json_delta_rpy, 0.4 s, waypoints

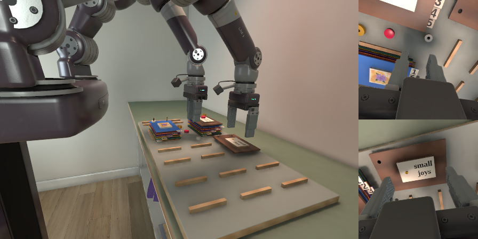R 566 -75 87, 1 0 -100, -5 -100 0, 90. L 450 53 103, -1 1 -100, 11 -99 -1, 32. Base. Camera 185 -514 261, 33 91 -26, 94 -34 3

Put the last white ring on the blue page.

{"right": {"position": {"x": 0.2, "y": -0.1, "z": -0.1}}, "left": {"position": {"x": 17.9, "y": -20.3, "z": -33.4}, "rotation": {"roll": -0.1, "pitch": -0.3, "yaw": 0.7}}, "base": {"forward": 0.1, "left": -0.1, "turn_left": 0.0}}
